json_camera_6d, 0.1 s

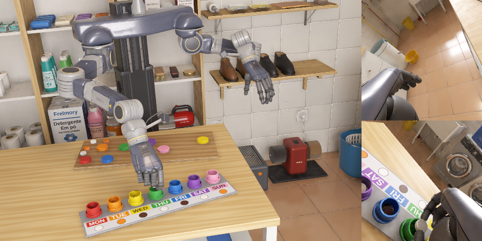R -76 195 1185, 6 91 41, 45 34 -83, 9, tips 18 29 107, 18 61 108, 7 45 63, -10 43 56, -22 41 51. L 292 -94 1596, 7 91 41, -46 -33 82, 96, tips 15 12 123, 21 -106 124, 4 -106 125, -13 -107 122, -28 -104 102. Base. Camera 691, -7 -91 -40
{"right": {"position": [-0.076, 0.195, 1.185], "rotation": [0.890, -0.237, 0.391, 0.452, 0.338, -0.825], "gripper": 0.009, "thumb": [0.018, 0.029, 0.107], "index": [0.018, 0.061, 0.108], "middle": [0.007, 0.045, 0.063], "ring": [-0.010, 0.043, 0.056], "little": [-0.022, 0.041, 0.051]}, "left": {"position": [0.292, -0.094, 1.596], "rotation": [-0.883, 0.245, -0.400, -0.464, -0.332, 0.821], "gripper": 0.096, "thumb": [0.015, 0.012, 0.123], "index": [0.021, -0.106, 0.124], "middle": [0.004, -0.106, 0.125], "ring": [-0.013, -0.107, 0.122], "little": [-0.028, -0.104, 0.102]}, "base": [0.000, 0.000, 0.000]}

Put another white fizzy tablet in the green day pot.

{"right": {"position": [-0.075, 0.196, 1.186], "rotation": [0.890, -0.236, 0.391, 0.452, 0.337, -0.826], "gripper": 0.000, "thumb": [0.018, 0.031, 0.104], "index": [0.020, 0.053, 0.105], "middle": [0.007, 0.045, 0.063], "ring": [-0.010, 0.042, 0.056], "little": [-0.021, 0.041, 0.051]}, "left": {"position": [0.292, -0.094, 1.596], "rotation": [-0.883, 0.245, -0.400, -0.464, -0.333, 0.821], "gripper": 0.096, "thumb": [0.015, 0.012, 0.123], "index": [0.021, -0.106, 0.124], "middle": [0.004, -0.106, 0.125], "ring": [-0.013, -0.107, 0.122], "little": [-0.028, -0.104, 0.102]}, "base": [0.000, 0.000, 0.000]}
